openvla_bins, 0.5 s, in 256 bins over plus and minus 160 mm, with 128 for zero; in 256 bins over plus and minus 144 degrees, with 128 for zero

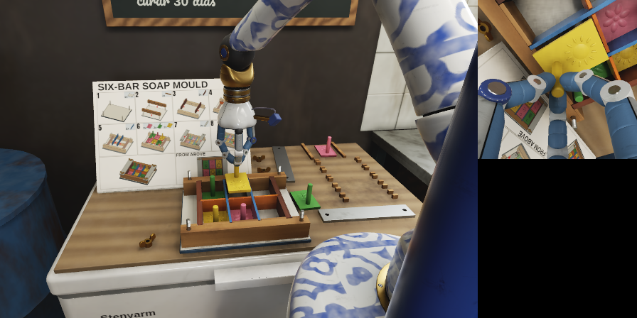R -6 0 764, -1 89 46, -80 27 -54, 5, tips 0 -11 145, 9 6 145, -9 5 145. Base. Camera 1336, 1 -89 -46

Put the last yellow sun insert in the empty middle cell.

128 138 133 126 129 127 48 128 128 128 128 128 128 128 128 128 128 128 128
